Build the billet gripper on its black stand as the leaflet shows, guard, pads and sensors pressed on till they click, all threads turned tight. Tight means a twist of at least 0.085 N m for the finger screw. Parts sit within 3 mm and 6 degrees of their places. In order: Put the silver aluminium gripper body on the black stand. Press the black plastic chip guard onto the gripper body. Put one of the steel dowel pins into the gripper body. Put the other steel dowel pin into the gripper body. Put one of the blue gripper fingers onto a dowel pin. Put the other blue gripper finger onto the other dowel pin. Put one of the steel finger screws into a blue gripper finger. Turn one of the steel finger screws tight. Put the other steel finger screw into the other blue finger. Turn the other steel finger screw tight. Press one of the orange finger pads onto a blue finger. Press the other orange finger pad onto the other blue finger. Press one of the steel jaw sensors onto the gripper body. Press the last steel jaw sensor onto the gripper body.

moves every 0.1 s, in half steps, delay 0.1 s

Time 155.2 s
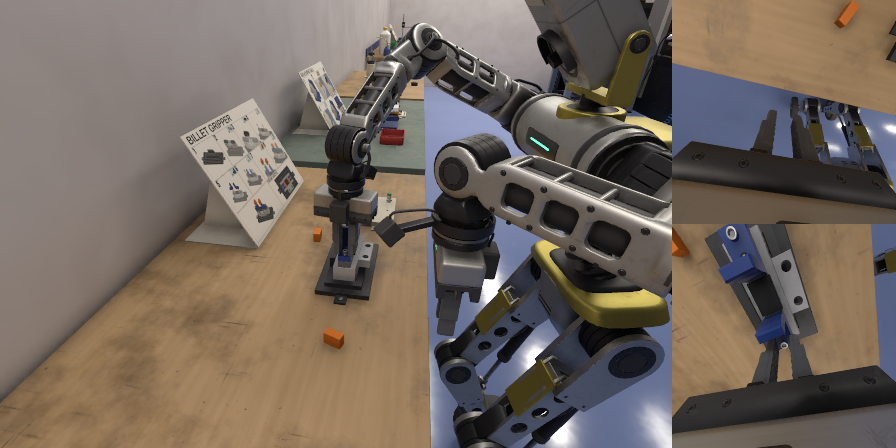C529 R503605419500600500595500470017e541518472 L535590352500600500518500598021e584542299

R500500500500388500500
R500500500500388500500
R499500501500388500500
R499500501500386500500
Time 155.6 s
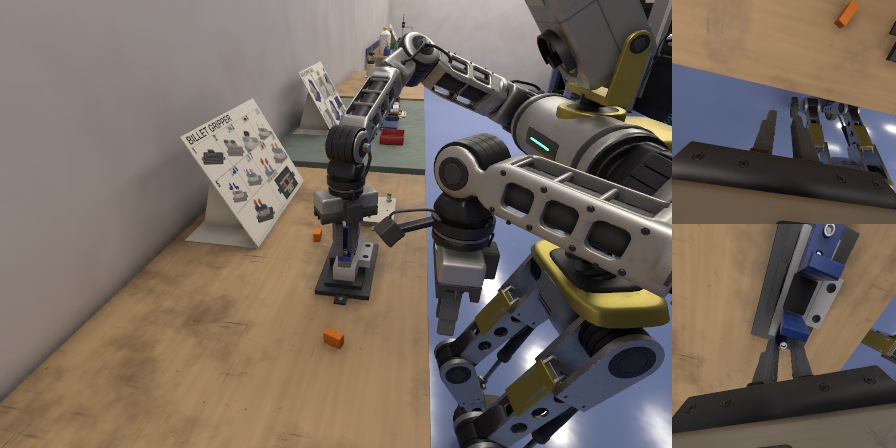C529 R504604419500600500589500546017e538523476 L535590352500600500518500598021e584542299

R500500500500386500500
R500500500500386500500
R499500499500388500500
R500500500500388500500e496514507
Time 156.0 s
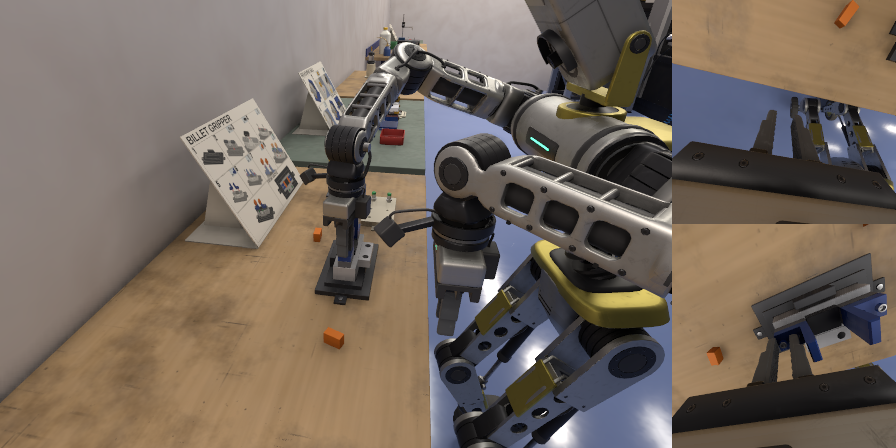C529 R503604419500600500525500597017e536527479 L535590352500600500518500598021e584542299

R500500500500386500500
R500500500500386500500
R500500500500388500500
R500500500500388500500
